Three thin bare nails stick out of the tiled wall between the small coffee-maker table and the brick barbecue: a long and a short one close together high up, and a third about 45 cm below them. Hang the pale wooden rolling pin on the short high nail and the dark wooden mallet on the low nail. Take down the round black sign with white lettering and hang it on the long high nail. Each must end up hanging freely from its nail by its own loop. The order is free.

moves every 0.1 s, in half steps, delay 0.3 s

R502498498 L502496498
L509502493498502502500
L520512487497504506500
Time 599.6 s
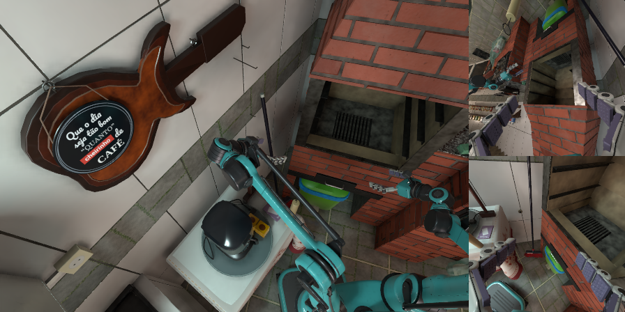C559 R650782375457563565586509550116e652682257 L524711375572560535443522579116e544687270

L535526477490510516500
R502496498 L543536472483516527500
L552546467477522538500
L559556462472528548500
L564566455473532552500
L566572451473536556500
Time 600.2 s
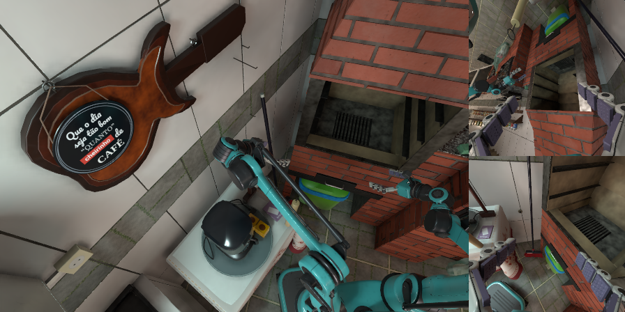C559 R650782375457563565586508550116e652682257 L529715372567569527445522581116e548686268

L566574449477540556500
L564578449480542557500
L564580451484544557500
L562582451488544556500
L560582451491544554500
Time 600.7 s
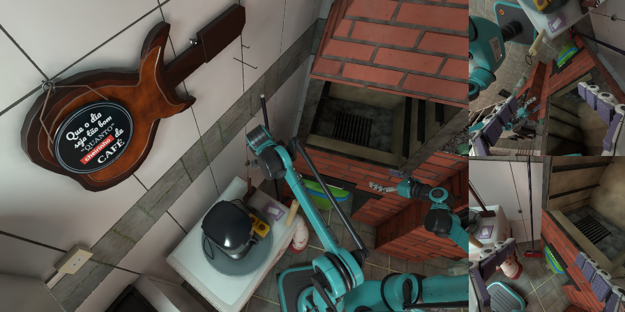C559 R650782375457563565586508550116e652682257 L542730363540592499458519589116e557684264

L556582452495546553500
L552584454497546553500
L551584457501548552500
L547584459505548552500
L545584461507548552500
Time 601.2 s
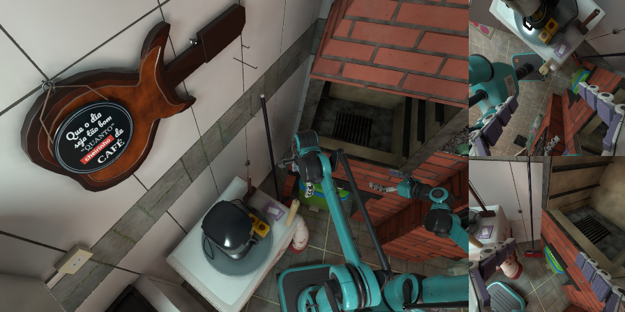C559 R650782375457563565586509550116e652682257 L554746355503599486479514597116e562683256

L541584462511546551500
L537584463513546551500
L532584465517546550500
L526582468521546550500
L520578473522542545500
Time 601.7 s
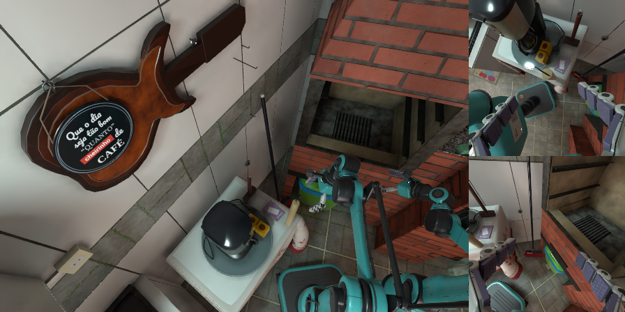C559 R650782375457563565586509550116e652682257 L564765347462592495509508599116e563682248

L515572476524538541500
L509566479521532537500
L503560481521526531500
L500552484515518522500
L496544486
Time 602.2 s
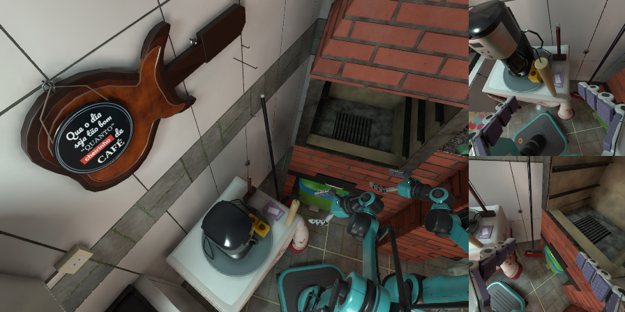C559 R650782375457563565586509550116e652682257 L569783340434570527540502592116e567682253

L496530488
hold
hold
L497500496
hold
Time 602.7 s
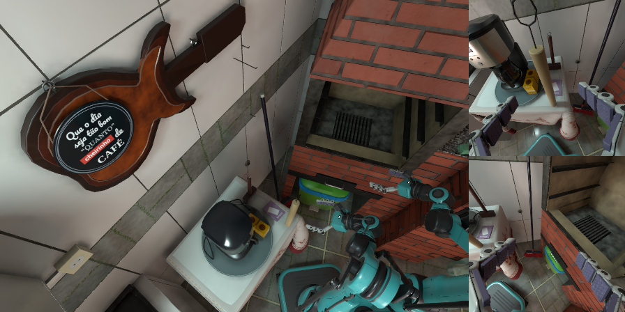C559 R650782375457563565586509550116e652682257 L569793338429558540549500587116e575684261

hold
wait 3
L497496496
hold
hold
hold
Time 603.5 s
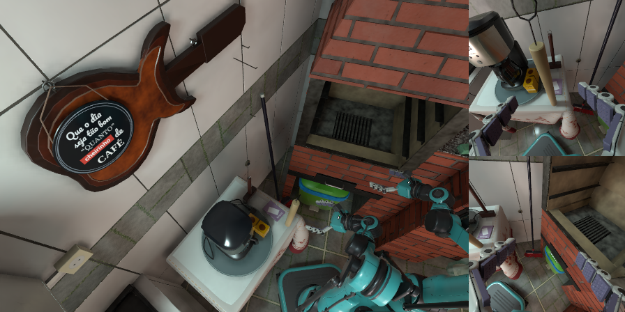C559 R650782375456563565586509550116e652682257 L569794338429559539549500587116e575684262

L498498498500500500489
L486506504500502500500
L471516510500502500470
L452526521500504500500
L439530529500506500483
L436528531500508500500
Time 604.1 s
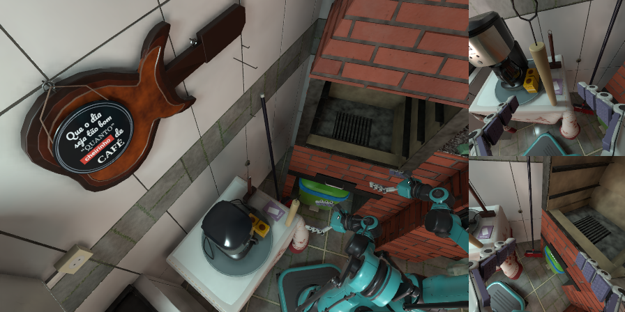C559 R650782375456563565586509550116e652682257 L568794338429559540549500587098e575684263

L438522531502508500485
L449514525502506500500
L460508520
L475502511500504500500
hold
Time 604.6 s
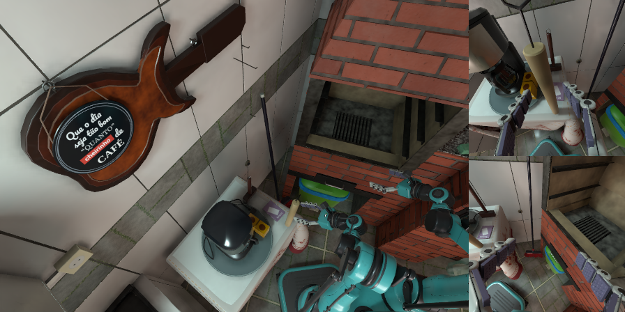C559 R650782375456563565586509550116e652682257 L556801344431559543553500585060e575686270

hold
L500498498500500500460
L500498498500500500460
L500498498500500500460
hold
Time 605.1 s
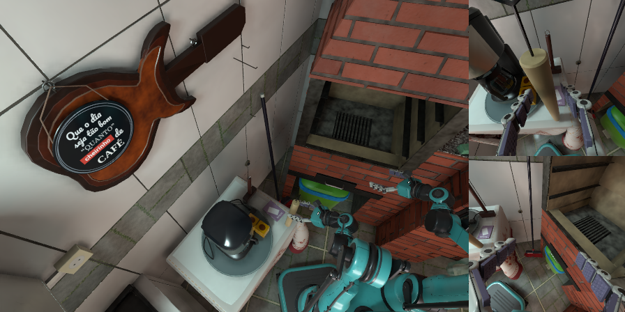C559 R650782375456563565586509550116e652682257 L552801347432559544554500584060e574686271

hold
L498498498500500500460
L498498498500500500467
hold
hold
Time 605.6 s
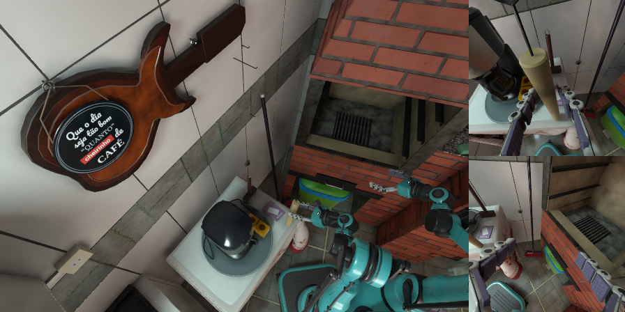C559 R650782375457563565586509550116e652682257 L553802347432559544554500584031e574686271

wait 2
L500496498
R498490498e500494502 L500492498e503494504
R498480498e500484502 L500482498e503486504
R499468496e501470504 L499468496e503472504
R499456496e501458504 L499454496e500460502
R499444496e500450502 L499442496e499450496
R499434496e499446494 L500432498e494444489
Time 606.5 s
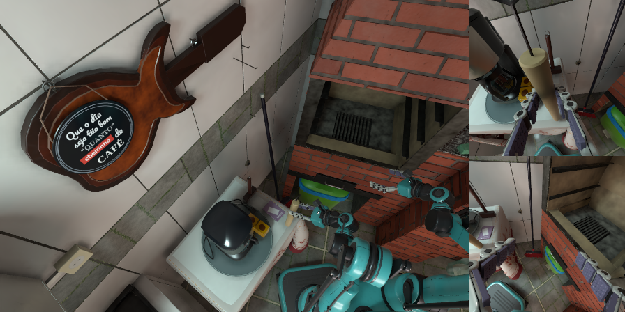C559 R650780375457563564586509550116e652680257 L553800347432559544554500584031e574684271

R500434498e499446496 L500432498e495442491
R500436498e499446496 L498434498e497444492
R498440498e500446500 L497438496e500446498
R498444498e501446504 L500444498e503448504
R497444496e501446504 L499444496e503448506
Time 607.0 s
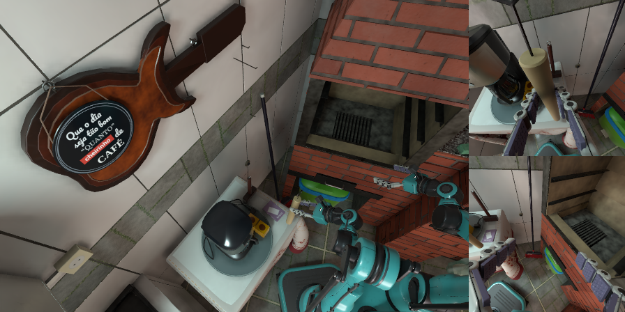C559 R650768375457563564586509550116e651670255 L553787347432559544554500584031e573673269

R499446496e503446506 L500446498e503448508
R499442496e501446504 L499442496e503446504
R500440498e500446502 L499440496e500446500
R500442498e501446504 L499440496e500446500
R500444498e503446506 L500444498e503448506
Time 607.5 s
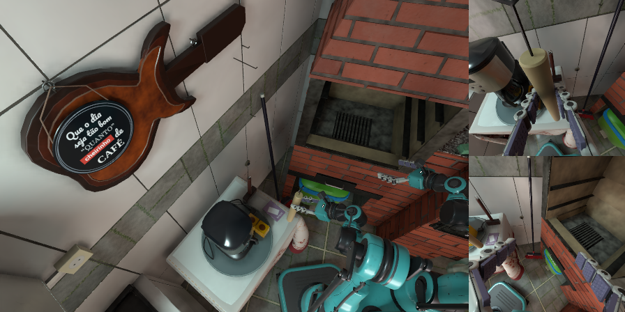C559 R650758375457563564586509550116e651661255 L552778347432559544554500584031e573664269

R499444496e503446506 L500442498e503448506
R500444498e501446504 L500444498e503448506
R499444496e501446504 L499442496e503448504
R497442496e501446504 L499442496e503448504
R497444496e501446504 L499442496e503448504
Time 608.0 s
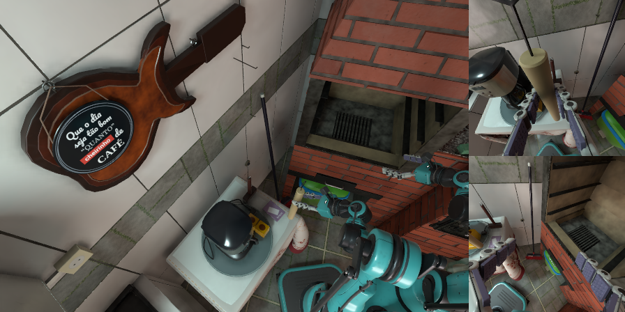C559 R650747375457563564586509550116e651650255 L553766347432559544554500584031e573653269

R498444498e503446506 L498444498e503448506
R500444498e503446506 L498444498e503448508
R500444498e503446506 L500446498e503448508
R499442496e501446504 L499442496e503446504
R499442496e501446504 L499442496e503446504
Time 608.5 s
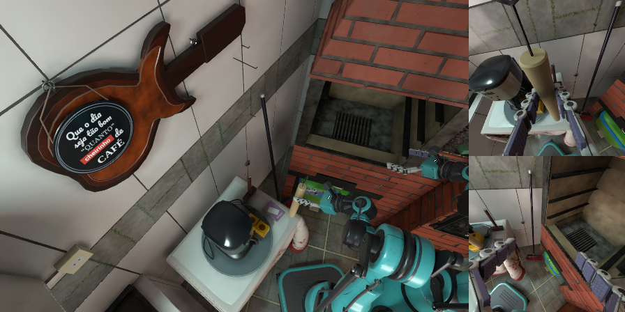C559 R650736375457563565586509550116e651639255 L552755347432559544554500584031e573642268

R499446496e503446508 L499444496e503448508
R499456496e506446517 L499454496e509452519
R498468498e506456517 L500466498e509464521
R498480498
hold
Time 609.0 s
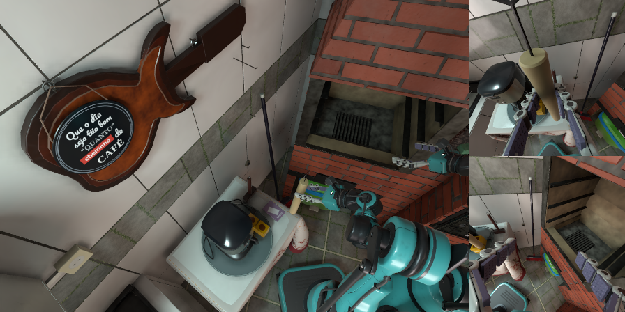C559 R650724375457563565586509550116e651625256 L552744346432559544554500584031e573629269

hold
hold
hold
hold
R500496498
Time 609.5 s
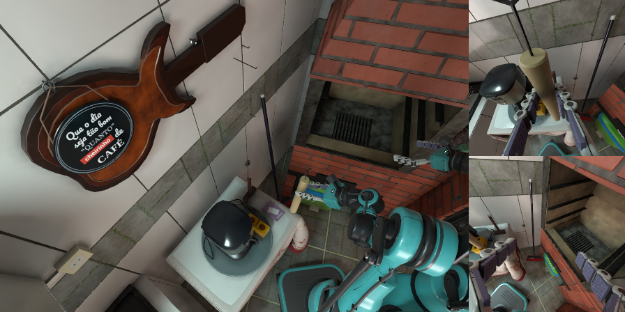C559 R650722375457563564586509550116e652622257 L553742347432559544554500584031e574626271

L496490503
L492482513
L486468528
L476456548502504500500
L469444567502506502500
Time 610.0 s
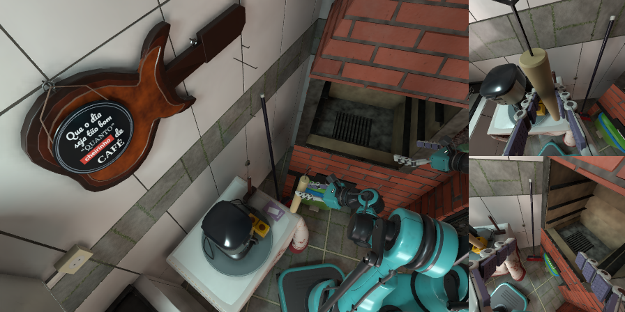C559 R650722375456563564586509550116e652622257 L552741348432559544554500584031e574626270

L463434586502508502500
L459428599502510502500
L456428605502510502500
L454428607502510502500
L454430607502510502500
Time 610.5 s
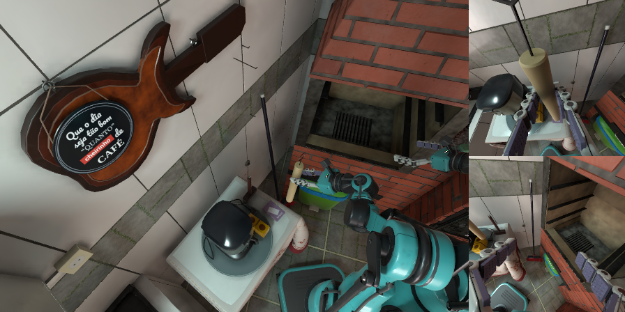C559 R650722375456563565586509550116e652622257 L546731362434560546557500582031e568624265

L455430609502510502500
L453432610502510502500
L453434610502510502500
L451434610502508502500
L452436608502508502500
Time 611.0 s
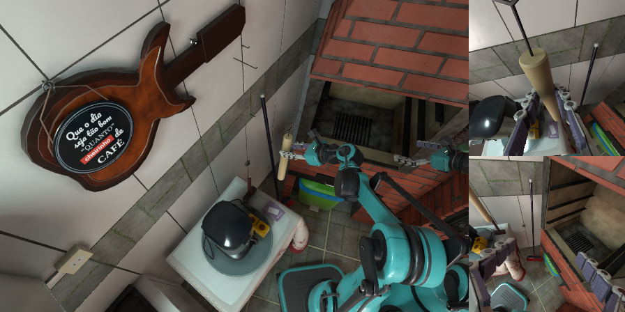C559 R650722375456563565586509550116e652622257 L537717385437560550562500578031e566625267

L453440599502508502500
L458446589502508502500
L462452574502508500500
L468460561
L476468546500504502500
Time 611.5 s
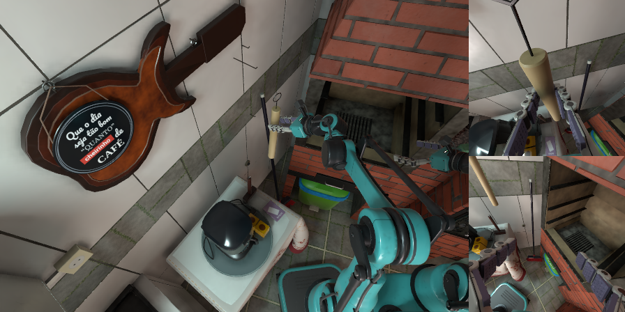C559 R650722375457563565586509550116e652622256 L527706407440559553566500575031e564627275

L484476530
L490484516
hold
hold
hold
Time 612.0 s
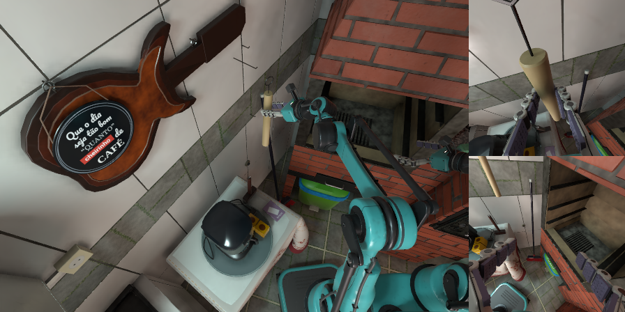C559 R650722375457563565586509550116e652622256 L522700416441559555568501573031e562629281

hold
L502496498
hold
L504496497
hold
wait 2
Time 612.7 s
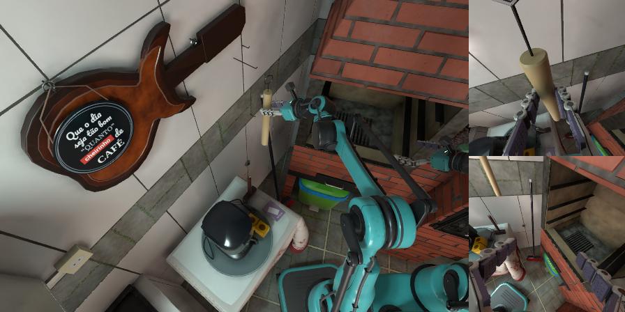C559 R650722375457563565586509550116e652622256 L522700417441559555568501573031e562629281

hold
L500494514
L501494536
L501492566
L502492591
L501492613502502498500
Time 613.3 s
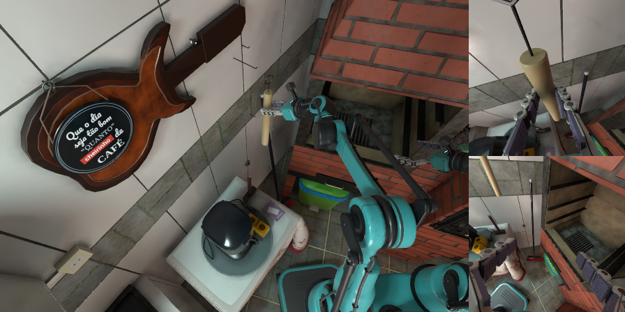C559 R650722375457563565586509550116e652622256 L522700418441559555568501573031e562630283

L499492621
L486490617
L470490603
L453492583
L441494567
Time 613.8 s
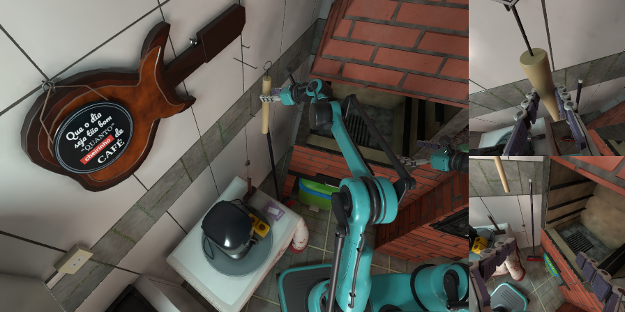C559 R650722375457563565586509550116e652622256 L522700436442560555568500573031e562638297

L438494551
L445494540
L452494533
L457496528
L467502523
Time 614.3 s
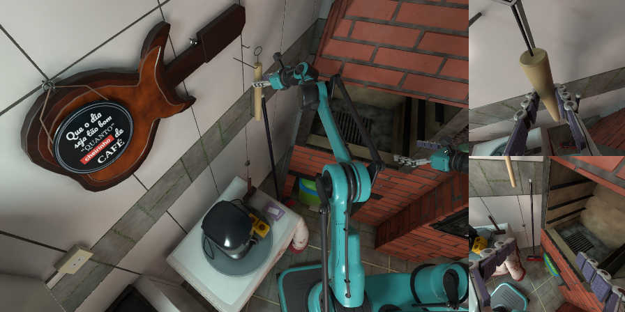C559 R650722375457563565586509550116e651622256 L514699455442560555569500573031e558652312

L474510514
L485518506
L494522501
hold
L501504496
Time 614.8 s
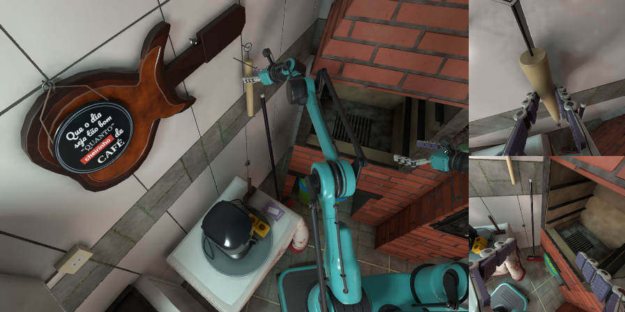C559 R650722375457563565586509550116e651622256 L505700461442560555569500573031e555660319

L503498495
hold
L501496496
hold
hold
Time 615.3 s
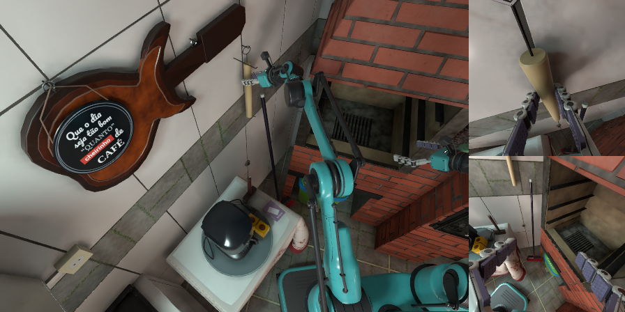C559 R650722375457563565586509550116e651622256 L504704462442559556569500572031e554661319

hold
hold
L499494494
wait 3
L499494496
hold
hold
L499498496
L501500496
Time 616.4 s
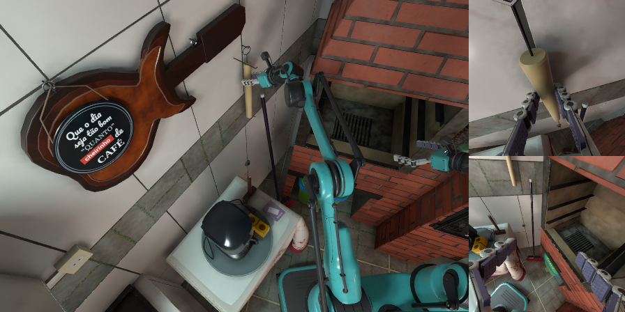C559 R650722375457563565586509550116e651622256 L504704462442559556569500572031e554661319

hold
hold
L500500498
hold
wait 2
L499496496500500500500
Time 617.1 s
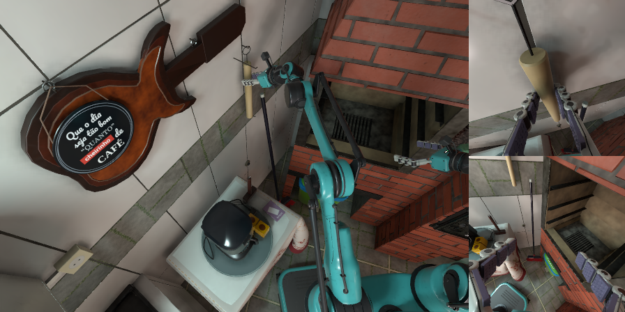C559 R650722375457563565586509550116e651622256 L504704461442559556569500572031e554661319

hold
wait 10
L499496496500500500514
hold
hold
hold
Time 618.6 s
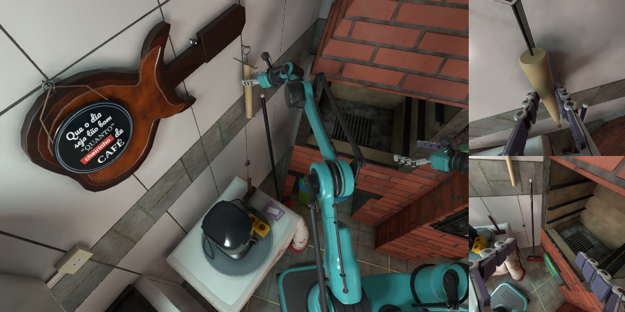C559 R650722375457563565586509550116e651622256 L504704461442559556569500572031e554661319

hold
hold
hold
hold
hold
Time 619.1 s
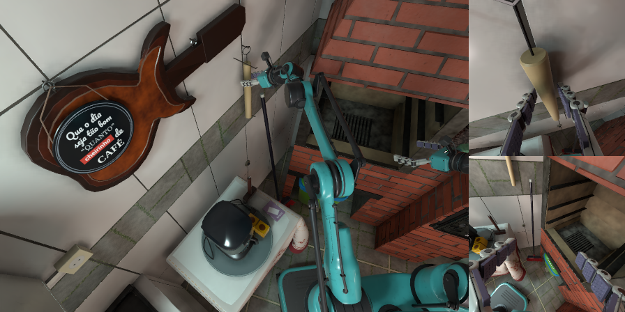C559 R650722375457563565586509550116e651622256 L504704461442559556569500572045e554661319

L514500484
L526500470
L534490443500498498500
L529474419498500498500
L510456396494506497500
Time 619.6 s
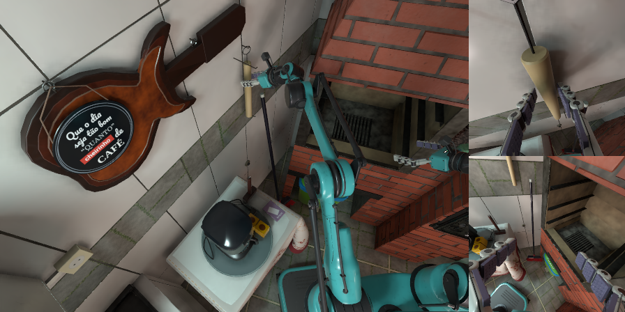C559 R650722375457563564586509550116e651622256 L506704460442559556569500572045e555658317

L490442384489514493497
L471434379487520492500
L459428378486522490496
L453426381489522491500
L450424384491522493500
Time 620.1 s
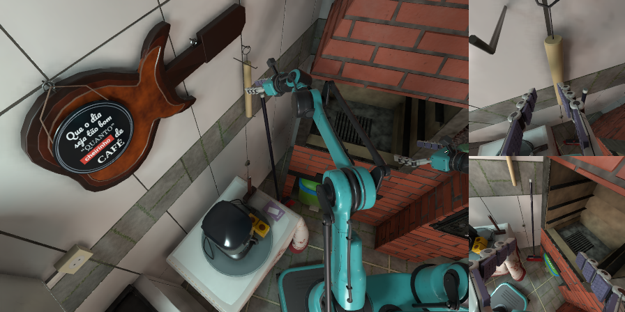C559 R650722375456563565586509550116e651622256 L509698443445562556572501569045e556644304

L446424386495520495500
L444422387497518494497
L440422389499514496500
L439422391502512498500
L435422394504510499500
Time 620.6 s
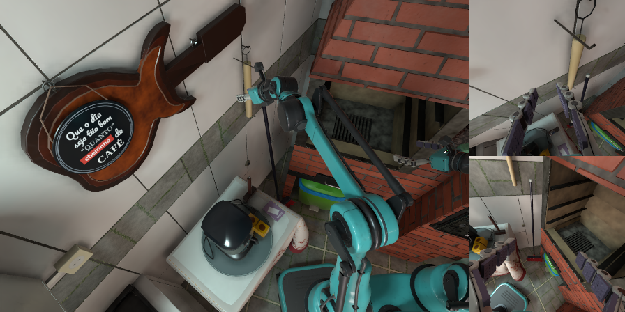C559 R650722375456563565586509550116e652622256 L499683420458569559582501557039e554629281

L435422396506508501500
L431422396508506503500
L431422396509504505496
L429422399509502507500
L427420399509500509495
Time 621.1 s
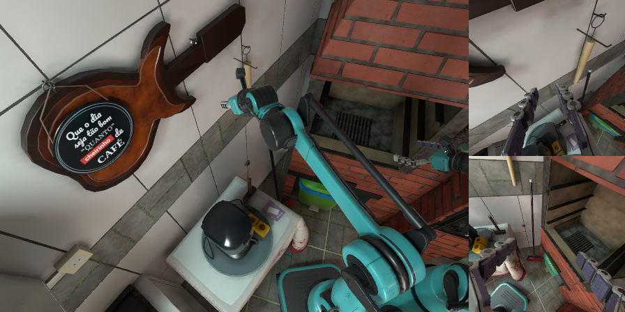C559 R650722375456563565586509550116e652622257 L484666396464568564587499550038e556623259

L426420401512498511500
L426420401512496511500
L424420401512496513500
L422420404512494514500
L422420404512492516500
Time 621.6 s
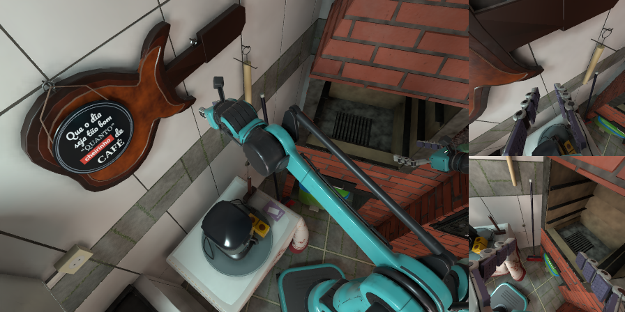C559 R650722375456563565586509550116e652622257 L471652377462562569587500549033e560622250

L422420404512492516496
L420420406511490519500
L418418406511490521497
L418418406511488523500
L418418406510488525500
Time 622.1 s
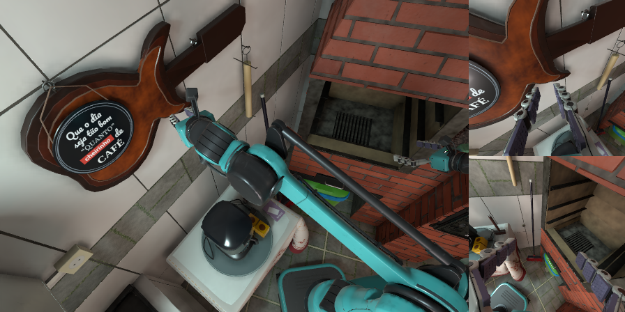C559 R650722375456563565586509550116e652622257 L453634356453551572585505553029e565622245

L418418406510486527500
L419416408508486527497
L417416409508486529500
L417416411506484529500
L420420414504484532500
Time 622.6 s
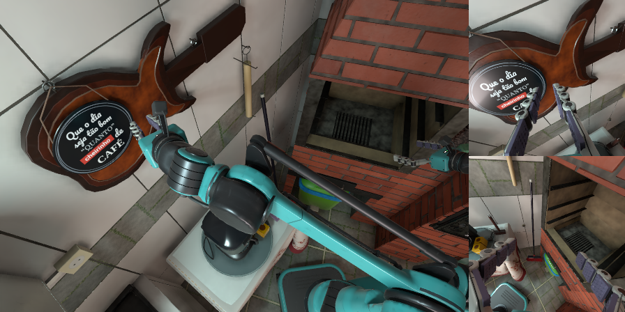C559 R650722375456563565586509550116e652622257 L438619339441538571580513559026e565622245

L427424421504484530500
L438434432503486524500
L450442442502488518500
L459454455501490510500
L471466468501492506500
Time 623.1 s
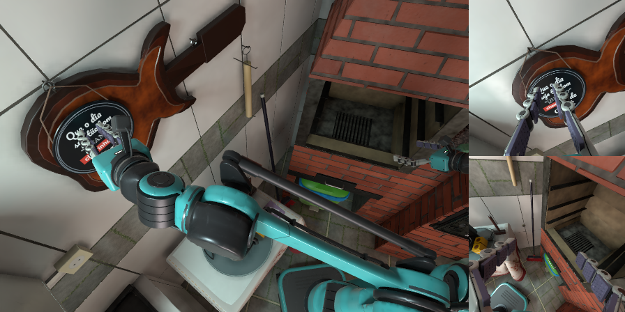C559 R650722375457563565586509550116e652622257 L420602321427522565568527568025e561622247

L483478480
hold
hold
hold
hold
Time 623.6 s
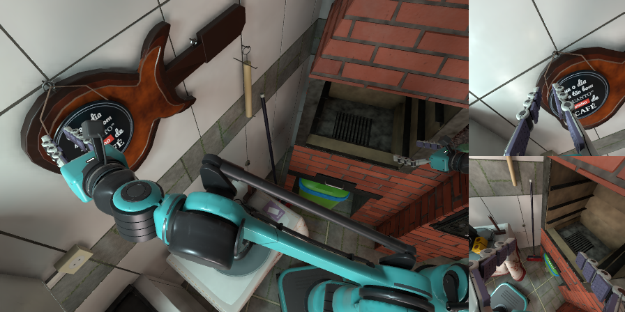C559 R650722375457563565586508550116e652622257 L413596315423518561564530571025e556622248

hold
hold
L506496497
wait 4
L493500505500500500497
L480502515
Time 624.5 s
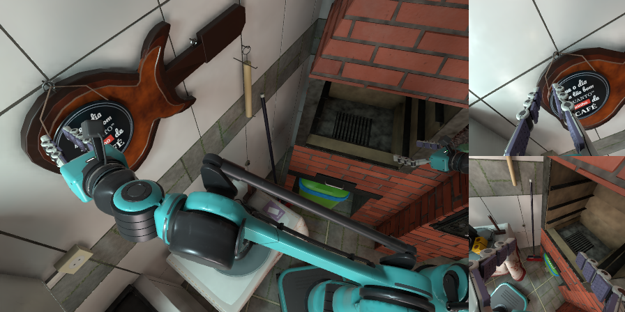C559 R650722375457563565586508550116e652622257 L414596315423518561563530571025e557622248

L465504525
L458504530500500502500
L458504530
L465504527500502502500
L473502522
L476502517
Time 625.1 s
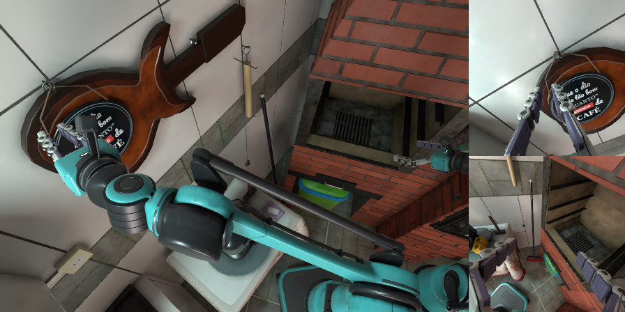C559 R650722375457563565586509550116e652622257 L408597319423518561563530571022e549623251

L480502517
L482502515
L489500510
hold
hold
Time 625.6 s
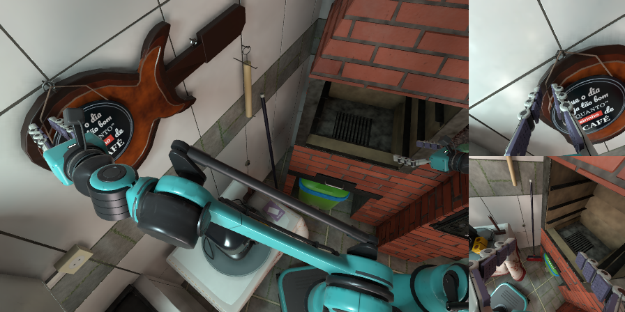C559 R650722375457563565586508550116e652622257 L401598324423517562564531571022e542625253

L502496498500500500478
hold
hold
hold
hold
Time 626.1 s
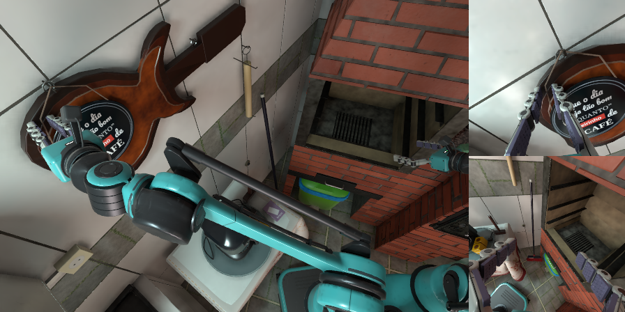C559 R650722375457563565586508550116e652622257 L400599325423517562564531571022e541625254

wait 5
L503494495
hold
hold
hold
L509480493
L514464488
